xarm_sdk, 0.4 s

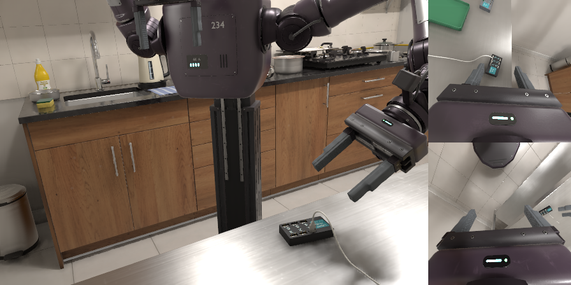R 376 8 1159, 0 0 -100, 0 100 0, 110. L 519 344 949, 45 -68 -58, -68 -68 27, 68. Camera 1016 328 1177, -89 -33 -32, -33 94 -6
right.set_servo_cartesian([376.2, 8.0, 1159.4, -179.9, -0.1, -180.0])
right.set_gripper_position(850)
left.set_servo_cartesian([518.9, 344.0, 948.9, 154.8, -50.3, -24.9])
left.set_gripper_position(526)

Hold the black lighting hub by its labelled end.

right.set_servo_cartesian([376.2, 8.1, 1159.3, -179.9, -0.1, -180.0])
left.set_servo_cartesian([523.8, 339.9, 939.9, 175.7, -59.2, -51.7])
left.set_gripper_position(464)
